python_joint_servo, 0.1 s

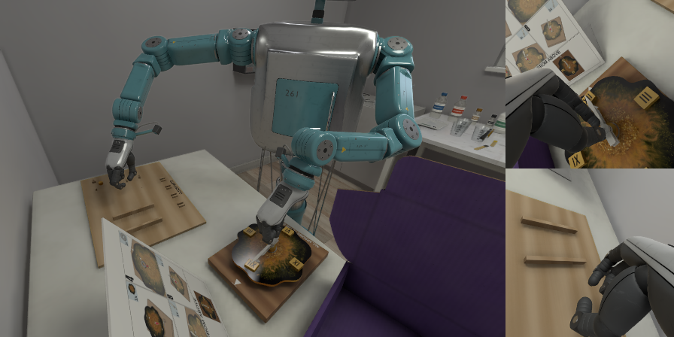R joints 60 82 -84 94 72 -25 16, 457 -480 866, -1 0 -100, 100 10 -1, 10, tips 17 29 107, 18 64 108, 7 43 74. L joints 60 5 -59 71 37 -72 21, 557 -14 888, -12 7 -99, -85 51 14, 0, tips 15 -38 124, 16 -56 126, 6 -43 74. Torso joints 339. Base. Camera 953 16 1288, -85 -18 -50, -24 97 5
right.servo_j([1.051, 1.435, -1.468, 1.643, 1.254, -0.438, 0.284])
right.gripper.move(0.010)
right.move_thumb(0.017, 0.029, 0.107)
right.move_index(0.018, 0.064, 0.108)
right.move_middle(0.007, 0.043, 0.074)
left.servo_j([1.042, 0.091, -1.026, 1.230, 0.638, -1.252, 0.371])
left.gripper.move(0.000)
left.move_thumb(0.015, -0.038, 0.124)
left.move_index(0.016, -0.056, 0.126)
left.move_middle(0.006, -0.043, 0.074)
torso.move(0.339)
base.move(0.000, 0.000, 0.000)

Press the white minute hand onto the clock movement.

right.servo_j([1.005, 1.471, -1.474, 1.522, 1.399, -0.370, 0.180])
right.move_thumb(0.017, 0.029, 0.106)
left.servo_j([1.042, 0.090, -1.027, 1.230, 0.638, -1.252, 0.371])
left.move_index(0.017, -0.056, 0.125)
